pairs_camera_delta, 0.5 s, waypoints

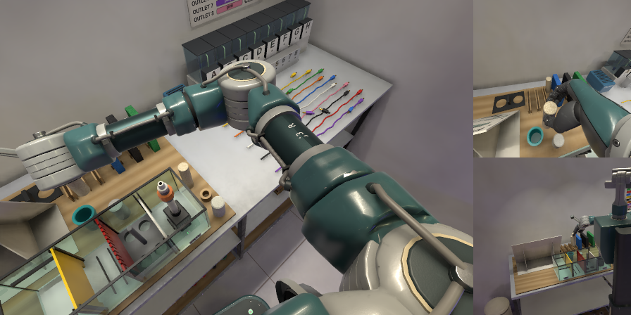R -400 26 532, -50 56 66, -16 -81 56, 25, tips 15 27 124, 24 67 125, 6 67 125, -10 42 56, -22 42 51. Base. Head -28 54. Camera 703, 0 -58 -81

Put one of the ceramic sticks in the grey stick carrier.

position x=+85 y=+43 z=-54 rotation rx=-0.2 ry=+1.9 rz=+1.7 grip=-15 thumb thumb_x=+1 thumb_y=+17 thumb_z=-5 index index_x=-1 index_y=-8 index_z=-2 middle middle_x=+0 middle_y=-9 middle_z=-3 ring ring_x=+0 ring_y=+0 ring_z=+0 little little_x=+1 little_y=-1 little_z=+0 | base forward=+0 left=+0 turn_left=+0.0
